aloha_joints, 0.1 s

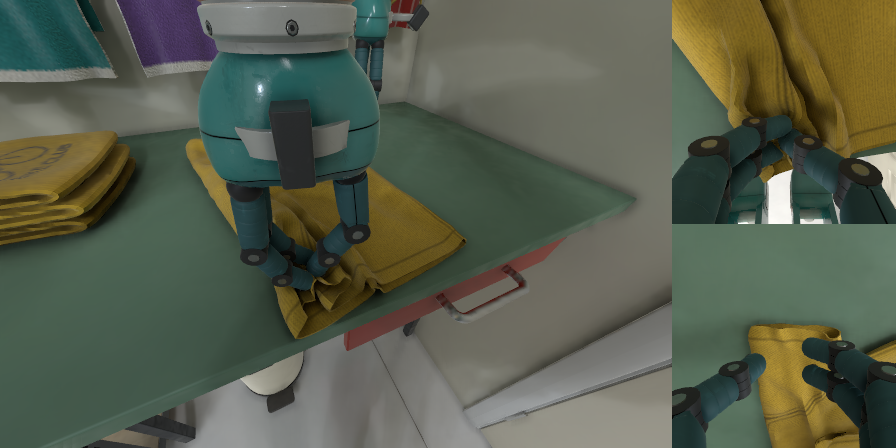R joints 86 38 -65 56 82 -88 -133, 614 -183 930, 6 0 -100, -97 22 -5, 27, tips 0 -22 146, 12 21 147, -12 21 147. L joints 117 25 -108 112 -80 53 6, 313 -33 888, 0 0 -100, -11 -99 0, 0, tips 0 4 146, 12 -3 146, -12 -7 148. Torso joints 482. Base. Head -15 42. Camera 189 -22 1043, 72 -19 -67, -26 -97 0
[2.048, 0.441, -1.881, 1.948, -1.405, 0.922, 0.108, 0.00, 0.000, 0.004, 0.146, 0.012, -0.003, 0.146, -0.012, -0.007, 0.148, 1.500, 0.671, -1.138, 0.980, 1.424, -1.533, -2.318, 0.21, 0.000, -0.022, 0.146, 0.012, 0.021, 0.147, -0.012, 0.021, 0.147, 0.482, 0.000, 0.000, 0.000, -0.262, 0.733]

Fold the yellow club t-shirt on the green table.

[2.078, 0.459, -1.882, 1.964, -1.369, 0.918, 0.134, 0.00, 0.000, -0.019, 0.132, 0.012, 0.013, 0.138, -0.012, 0.014, 0.138, 1.497, 0.668, -1.139, 0.975, 1.424, -1.532, -2.320, 0.21, 0.000, -0.023, 0.146, 0.012, 0.022, 0.147, -0.012, 0.022, 0.147, 0.482, 0.000, 0.000, 0.000, -0.262, 0.733]
